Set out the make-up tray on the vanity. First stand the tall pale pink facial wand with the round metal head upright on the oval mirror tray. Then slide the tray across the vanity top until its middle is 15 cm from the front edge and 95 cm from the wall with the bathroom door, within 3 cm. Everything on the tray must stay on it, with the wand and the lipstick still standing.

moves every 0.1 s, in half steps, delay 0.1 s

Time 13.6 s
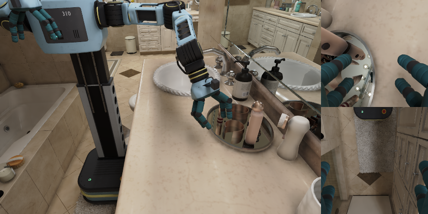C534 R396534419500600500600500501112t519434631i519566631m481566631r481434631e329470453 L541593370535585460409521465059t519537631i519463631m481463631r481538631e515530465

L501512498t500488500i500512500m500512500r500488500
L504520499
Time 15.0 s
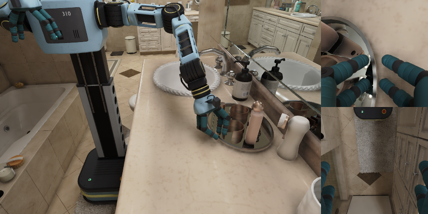C534 R396534419500600500600500501112t519434631i519566631m481566631r481434631e329470453 L545609372535585460409521465018t519518631i519483630m481484631r481517630e514533462

hold
hold
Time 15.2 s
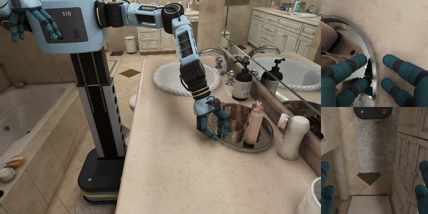C534 R396534419500600500600500501112t519434631i519566631m481566631r481434631e329470453 L545609372535585460409521465019t519518631i519483631m481483631r481517630e514533462

Lt500495500i500504500m500504500r500497501
hold
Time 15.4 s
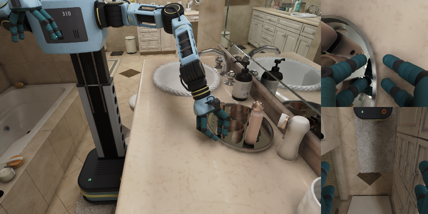C534 R396534419500600500600500501112t519434631i519566631m481566631r481434631e329470453 L545609372535585460409521465019t519518631i519483631m481482631r481517630e514533462

Lt500495500i500505500m500504500r500496500
Lt500495500i500505500m500504500r500495500
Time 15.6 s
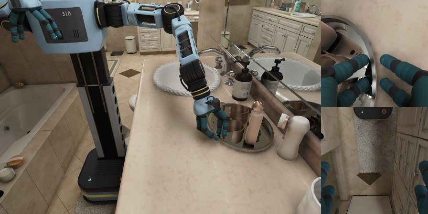C534 R396534419500600500600500501112t519434631i519566631m481566631r481434631e329470453 L544609372535585460409521465012t519514631i519485631m481485631r481515631e514533462

Lt500495500i500504500m500504500r500495500
Lt500495500i500505500m500499500r500495500
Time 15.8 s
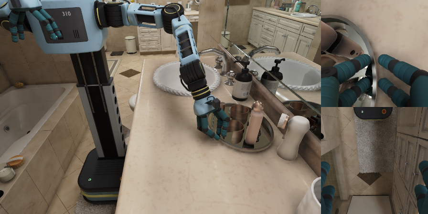C534 R396534419500600500600500501112t519434631i519566631m481566631r481434631e329470453 L545609372535585460409521465007t519511631i519488631m481487631r481512631e514533462

Lt500495500i500505500m500499500r500495500
Lt500495500i500505500r500495500
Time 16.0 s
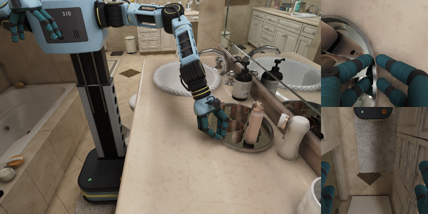C534 R396534419500600500600500501112t519434631i519566631m481566631r481434631e329470453 L545609372535585460409521465000t519507631i519491631m481486631r481509631e514533462

L496502494i500505500r500495500
L492502493t500496498i500505498m500507498r500495498
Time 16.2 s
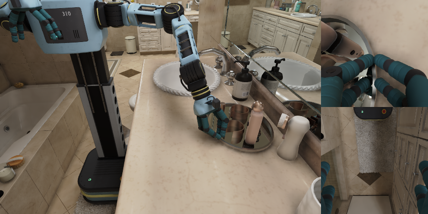C534 R396534419500600500600500501112t519434631i519566631m481566631r481434631e329470453 L544609372535585460409521465000t519506632i519492632m481486631r481506631e514533461

L483502489t500496498i500506497m500508498r500496498
L469502485t500496498i500506497r500496498
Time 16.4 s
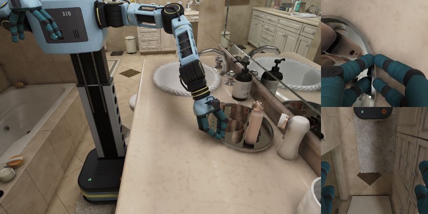C534 R396534419500600500600500501112t519434631i519566631m481566631r481434631e329470453 L544609372535585460409521465000t519506631i519493632m481486631r481504630e514533461

L451502476m500508498
L435502468
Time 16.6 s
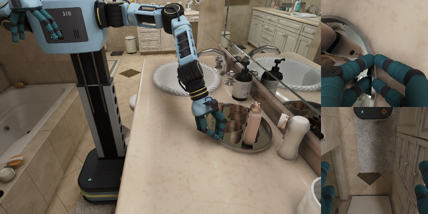C534 R396534419500600500600500501112t519434631i519566631m481566631r481434631e329470453 L541609371535585460409522465000t519505631i519493631m481486632r481504630e513533460

L421504461
L407504456i500505498
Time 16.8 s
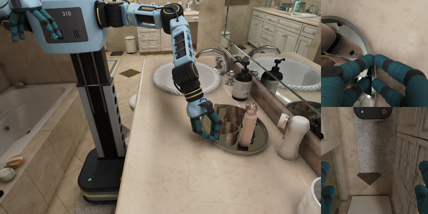C534 R396534419500600500600500501112t519434631i519566631m481566631r481434631e329470453 L535609368535585460409522465000t519505631i519493631m481486632r481504630e512533458

L401504452r500498499
L395504450
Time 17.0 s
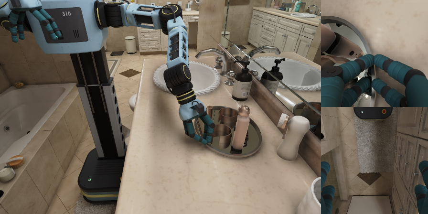C534 R396534419500600500600500501112t519434631i519566631m481566631r481434631e329470453 L528609365535585460409522466000t519505631i519493631m481486632r481504630e511533455

L395504450t500497498
L393504449e469496457
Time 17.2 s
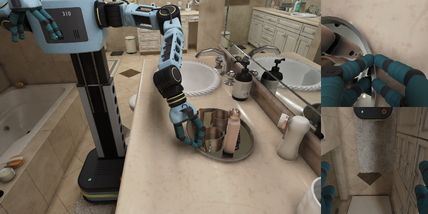C534 R396534419500600500600500501112t519434631i519566631m481566631r481434631e329470453 L522609362535585460409522466000t519505631i519493631m481486632r481504630e509533453

L395504450i500504498e464494453
L395504450t500497499
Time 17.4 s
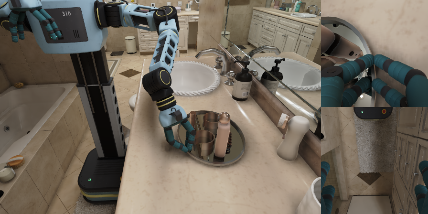C534 R396534419500600500600500501112t519434631i519566631m481566631r481434631e329469453 L512609357535585460409522465000t519506631i519493631m481486632r481504630e505534446

L393504449
L393504449
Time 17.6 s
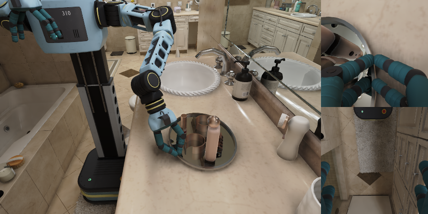C534 R396534419500600500600500501112t519434631i519566631m481566631r481434631e329469453 L506609354535585460409522466000t519506631i519493631m481486632r481504630e503533444

L396504452
L404504455t500498499
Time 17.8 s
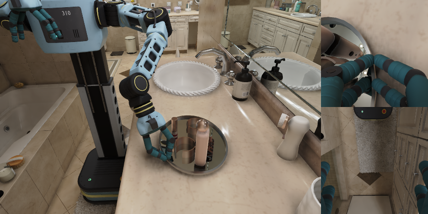C534 R396534419500600500600500501112t519434631i519566631m481566631r481434631e329469453 L497609350535585460409522465000t519506631i519493631m481486632r481504630e498534439

L416504461
L429504466
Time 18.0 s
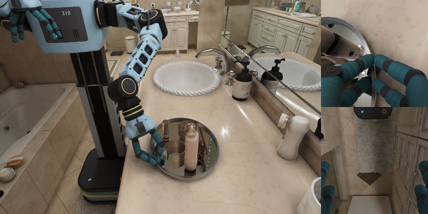C534 R396534419500600500600500501112t519434631i519566631m481566631r481434631e329469453 L490609347535585460409522465000t519506631i519493631m481486632r481504630e494535435

L446506472
L461506480
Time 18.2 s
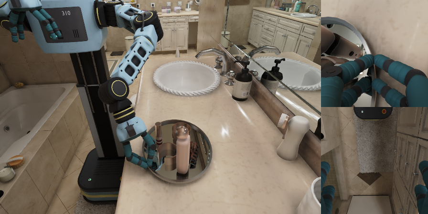C534 R396534419500600500600500501112t519434631i519566631m481566631r481434631e329469453 L484609344535585460409522465000t519506631i519493631m481486632r481504630e488536431

L476506485
hold
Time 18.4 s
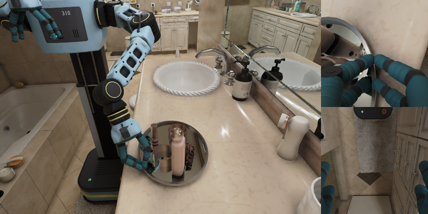C534 R396534419500600500600500501112t519434631i519566631m481566631r481434631e329469453 L482609343535585460409522466000t519506631i519493631m481486632r481504630e487536430

hold
hold
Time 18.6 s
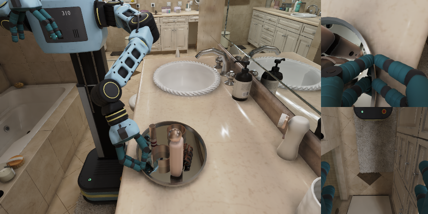C534 R396534419500600500600500501112t519434631i519566631m481566631r481434631e329469453 L481609343535585460409522465000t519506631i519493631m481486632r481504630e486536430

Li500503498
hold
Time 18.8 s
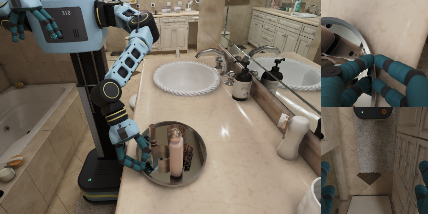C534 R396534419500600500600500501112t519434631i519566631m481566631r481434631e329469453 L481609343535585460409522465000t519506631i519493631m481486632r481504630e486536430

Lt500498499
Lt500503499i500499499m500505498r500502500
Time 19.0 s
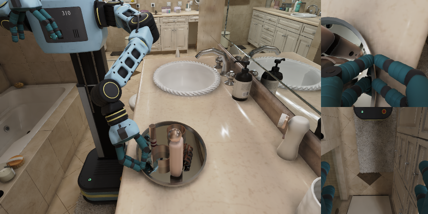C534 R396534419500600500600500501112t519434631i519566631m481566631r481434631e329469453 L481609343535585460409522465000t519506631i519493630m481486632r481504630e486536430

Lt500510500i500491500m500499499r500510501
Lt500515501i500486501m500495499r500515501
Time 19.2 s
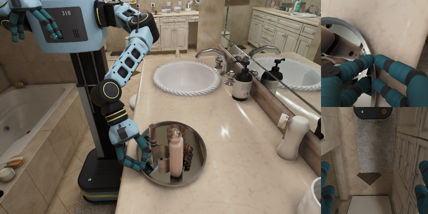C534 R396534419500600500600500501112t519434631i519566631m481566631r481434631e329469453 L481609343535585460409522465000t519507630i519492630m481486632r481505630e486536430

Lt500512501m500495499
Lm500495499r500509500
